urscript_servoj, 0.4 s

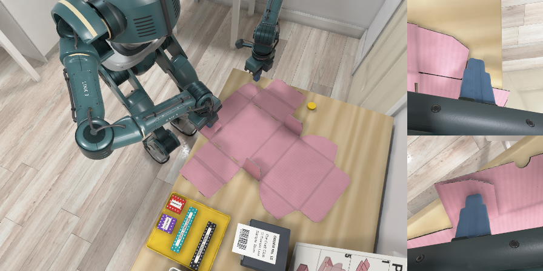R joints 78 35 -97 113 76 -72 81, 381 -70 21, 1 16 -99, 3 99 16, 0. L joints 74 51 -90 117 76 -85 64, 386 196 32, -1 1 -100, 4 100 1, 0. Torso joints 299. Base. Camera 723 -426 865, -34 32 -88, 74 67 -4
servoj([1.3587, 0.6164, -1.6926, 1.9764, 1.3325, -1.2530, 1.4161]) # right
rq_move(255) # right
servoj([1.2932, 0.8929, -1.5622, 2.0390, 1.3238, -1.4799, 1.1187]) # left
rq_move(255) # left
set_torso([0.299])
set_base([0.000, 0.000, 0.0000])

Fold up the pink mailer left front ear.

servoj([1.3467, 0.6109, -1.7035, 1.9615, 1.3185, -1.2440, 1.4121]) # right
rq_move(254) # right
servoj([1.2507, 0.8983, -1.5832, 2.0029, 1.2829, -1.4411, 1.0876]) # left
rq_move(254) # left
